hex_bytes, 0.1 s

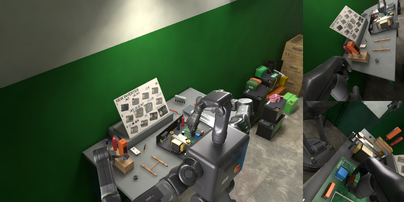R 289 1317 1498, 1 100 -1, -64 -1 -77, 12, tips 15 29 124, 15 68 125, 6 45 63, -10 42 56, -22 42 51. L -204 1102 981, 0 100 0, -1 0 -100, 27, tips 16 -18 107, 16 -76 107, 6 -43 74, -10 -40 66, -21 -39 60. Base. Camera 1375, 0 57 82, 100 1 0

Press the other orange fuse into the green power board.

8027F981580B7E280EFFF8178937A082077279F8008008008008008007FB80080E800800800800800800B85800800800800800800800800800800800800800800800800800800
